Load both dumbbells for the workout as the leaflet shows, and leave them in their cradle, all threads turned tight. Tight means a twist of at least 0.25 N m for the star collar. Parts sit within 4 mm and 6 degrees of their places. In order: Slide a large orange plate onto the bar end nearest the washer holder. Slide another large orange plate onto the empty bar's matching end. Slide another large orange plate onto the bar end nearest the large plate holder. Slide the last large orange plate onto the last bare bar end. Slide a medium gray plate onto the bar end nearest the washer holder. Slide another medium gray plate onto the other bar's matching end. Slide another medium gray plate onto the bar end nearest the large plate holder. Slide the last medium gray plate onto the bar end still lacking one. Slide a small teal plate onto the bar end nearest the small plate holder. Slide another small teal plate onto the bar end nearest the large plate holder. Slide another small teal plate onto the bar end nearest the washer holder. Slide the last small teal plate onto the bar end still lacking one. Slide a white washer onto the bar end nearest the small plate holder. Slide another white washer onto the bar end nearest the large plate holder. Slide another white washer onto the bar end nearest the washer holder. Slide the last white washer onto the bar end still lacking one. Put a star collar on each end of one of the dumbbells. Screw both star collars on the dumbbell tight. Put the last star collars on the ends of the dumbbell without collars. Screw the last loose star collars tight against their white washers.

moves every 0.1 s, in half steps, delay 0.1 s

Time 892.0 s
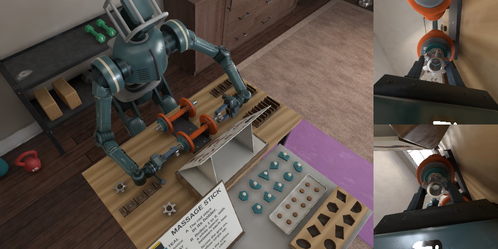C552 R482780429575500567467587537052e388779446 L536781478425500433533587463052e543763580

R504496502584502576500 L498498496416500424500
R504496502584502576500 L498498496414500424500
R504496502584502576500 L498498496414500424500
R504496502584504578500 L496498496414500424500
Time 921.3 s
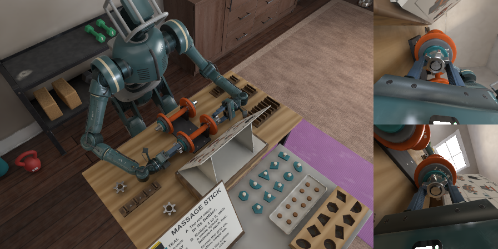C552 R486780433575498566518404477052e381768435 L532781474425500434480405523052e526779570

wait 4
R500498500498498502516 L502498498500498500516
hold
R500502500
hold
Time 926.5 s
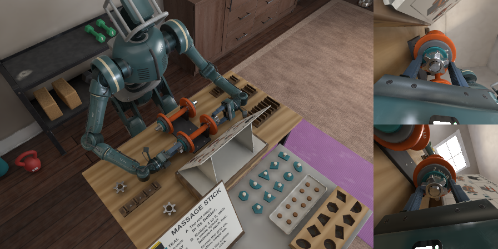C552 R487779433575499566519404477068e381768435 L531780474425500434480405523068e526780570

R500502500496500498500 L500502500504500504500
R500500500470500474500 L500500500530500528500
R500500500436500442500 L500500500564500558500e518488516
R500500500416498424500 L500500502584500576500
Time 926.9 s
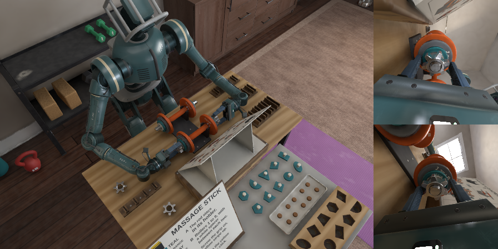C552 R487780433575500566499400501068e382769436 L531781474425500434501400500068e528778571

R500500502410498420500 L500500502590500582500
R500500500410500418500 L500500500590500582500
R500502500412498418500 L500500500588500580500
R500502500410498418500 L500500500592500582500
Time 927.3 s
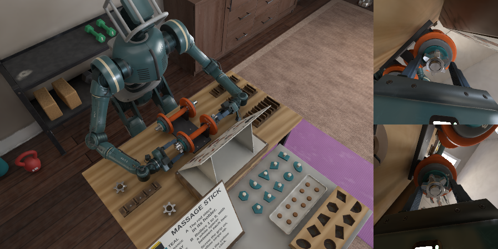C552 R487780433575500566452430553068e384773440 L531781474425500433547430447068e531776573

R500500500410500420500 L500500500590500582500e526476514
R500498500410500418500 L500500500588500580500
R500500500410498418500 L500500500590500582500
R500502502410498420500 L500500500590500582500
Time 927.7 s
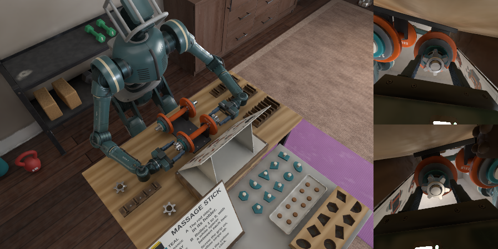C552 R487780433575500566436524573068e388778446 L531781474425500434565523427068e537770576

R500500500410498420500 L500500500590500582500
R502498500412498418500 L500500500588500580500
R502500500414498420500e522516522 L500500500586500578500
R500502500440500446500 L500500500560500554500
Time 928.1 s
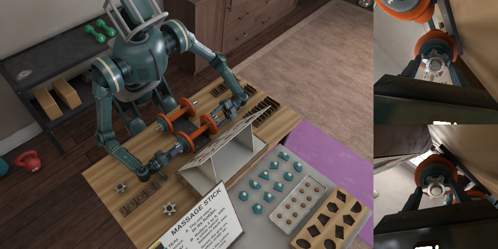C552 R487780433575499566472590532068e392781450 L531781474425499433529590467068e541766577

R500500500474500478460 L500500500526500522460
R500500500496500496460 L500498500506500504460
R500500500500500500460 L500500500500500500460
R500500500500500500460 L500500500498500500460
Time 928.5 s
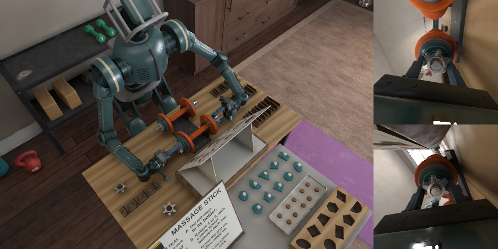C552 R487780433575499566481596522054e392782450 L531781474425500433519596478055e542765578

R500500500500500502490 L502500500500500500490
R500500500500500502490 L502500500500500500490
R500500500502500502490 L502500500496498498490
R500500500528500526500 L502498498470498472490e498502500
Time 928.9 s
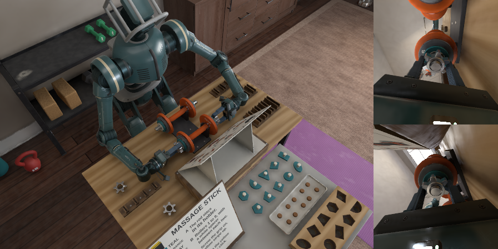C552 R487780433575500566481596522052e392782451 L531781474425500433520595478052e542765578

R500500500564500558500 L502498498436500442500
R502500500582500576500 L502498498418500426500
R502500500586502578500 L502498498414500422500
R500500500586502578500 L502498498412500420500
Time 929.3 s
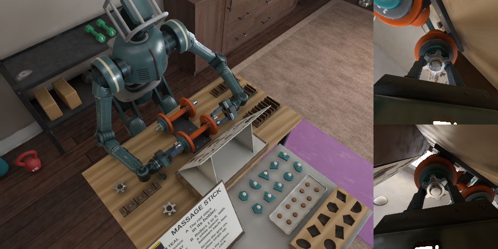C552 R487780433575499566448561560052e390780448 L531781474425500434552561441052e540767577

R500500500586502580500 L502498498412498420500
R500500500586502580500 L502498498412498420500
R500500500584502578500 L502498498412498422500e482518490
R500500500584502578500 L502498498414500422500
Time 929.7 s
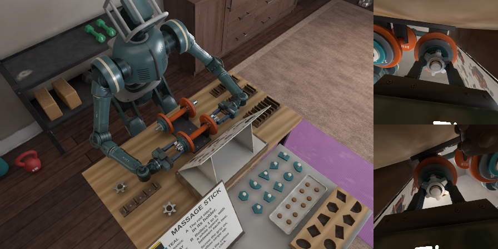C552 R487780433575499567435478573052e387777444 L531781474425500434565478427052e535773575

R502500500584502580500 L502498498414500422500
R500500500584502578500 L502498498414500422500
R500498500584502580500 L502498498412500420500
R500498500584500580500 L502498498412500420500
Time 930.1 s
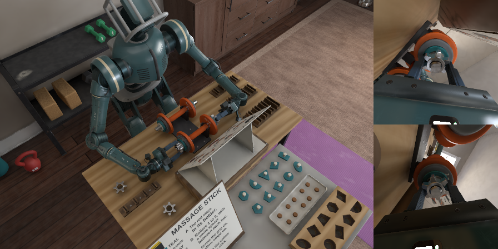C552 R487780434575498566468412534052e384773440 L531781473425500434532412465052e530776573

R500498500582500578500 L502498498416498424500
R500498500554500554500 L502498498442498448500
R500498498522500524500 L502498498476498478500
hold
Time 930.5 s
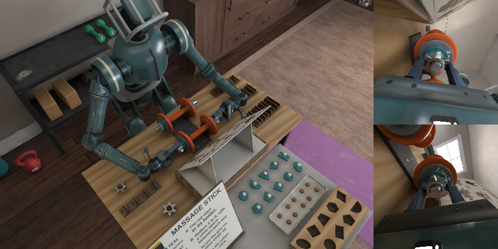C552 R487780434575498566510402486052e382769436 L530781473425500434489402513052e526780570

hold
R500498498506500510500 L502498498492498492500
R500498498512500514500 L502498498486498486500
R500498498508500512500 L502498498488498488500
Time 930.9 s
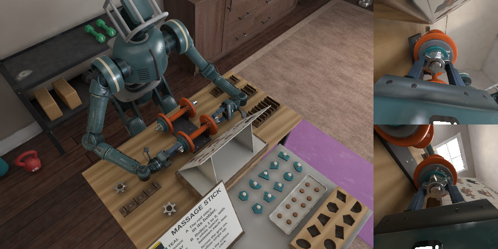C552 R487780434575498566513402483052e382769436 L530781473425500434486402516052e526780570

hold
hold
R500498498504498508516 L502498498494498494516
hold
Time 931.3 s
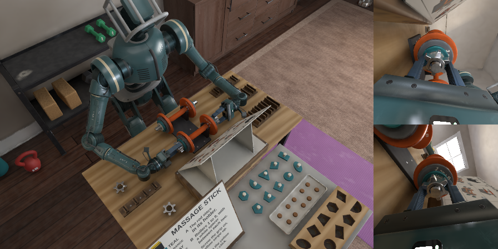C552 R488780434575498566515403481052e382769436 L531781473425500433484403519057e526780570

L502500500496500496500
R498498500500500504500
hold
R498504502
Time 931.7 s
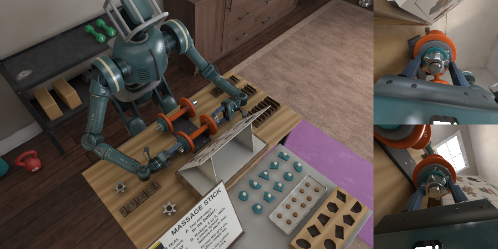C552 R487779433575499566517403480068e381768435 L531780473425500434482404521068e526780569

hold
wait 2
R500500500
R498500498500500500512 L502500502500500500512
R484496486 L516498514
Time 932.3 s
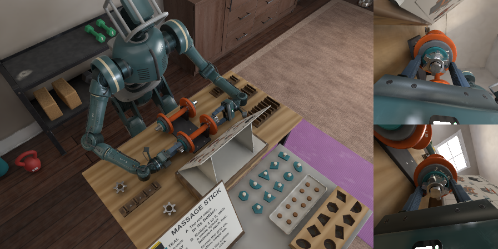C552 R487780434575500566517404480068e381768435 L531781473425500433482404521068e526780569

R472484474496500500500 L530494528504500500500e520486520
R472454472480498500500 L536482532520498498500
R480426480460496498500 L534472530538498494500
R494424492442494496500 L532472526554494492500
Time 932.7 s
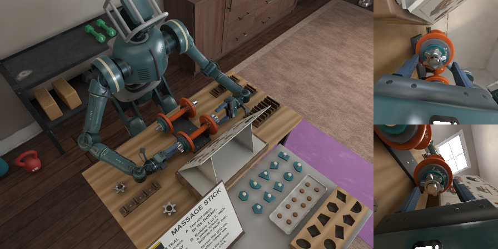C552 R483775429575504566517403486080e378764433 L536779478426504433482403514080e530777573

R508438502432490496500 L528478524562492492500
R524452512428484498500 L526482524564486490500
R536466520430480500500 L526482522564482488500
R544480526430474500500 L526480522564478488500
